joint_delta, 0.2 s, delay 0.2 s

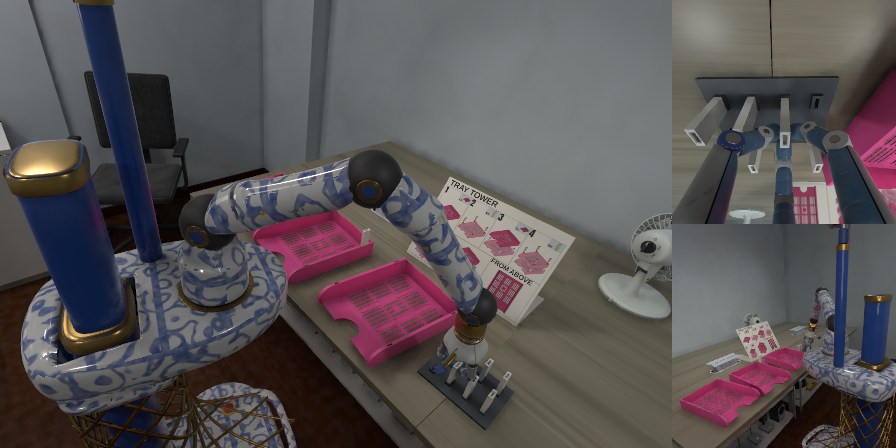R joints 38 56 1 84 22 33 -132, 546 -308 70, 25 8 -97, 22 97 13, 8, tips 0 -12 146, 11 7 146, -9 5 145. Torso joints 572. Base. Camera -28 -650 822, 41 72 -56, 89 -44 10

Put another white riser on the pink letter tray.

R494454495517491527517492t500505497i493494496m502499499 B500500500
